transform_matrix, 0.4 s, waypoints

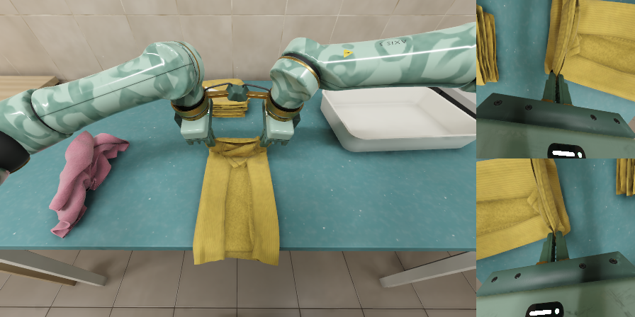R 575 -68 88, 26 14 -96, 97 -1 26, 4. L 574 70 90, 25 -14 -96, -97 0 -25, 4. Base. Head 0 49. Camera 226 0 417, 66 0 -75, 0 -100 0
right matrix: -0.030 0.966 0.256 0.575 0.990 -0.006 0.141 -0.068 0.138 0.257 -0.956 0.088; gripper: 0.004
left matrix: -0.033 -0.967 0.252 0.574 -0.990 -0.003 -0.142 0.070 0.138 -0.254 -0.957 0.090; gripper: 0.004
base: 0.000 0.000 0.000
head: -0.001 0.851

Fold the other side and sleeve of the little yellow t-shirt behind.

right matrix: -0.030 0.966 0.257 0.575 0.990 -0.006 0.140 -0.068 0.137 0.259 -0.956 0.087; gripper: 0.002
left matrix: -0.033 -0.967 0.253 0.574 -0.990 -0.003 -0.141 0.070 0.137 -0.255 -0.957 0.089; gripper: 0.001
base: -0.100 -0.001 0.000
head: -0.002 0.851
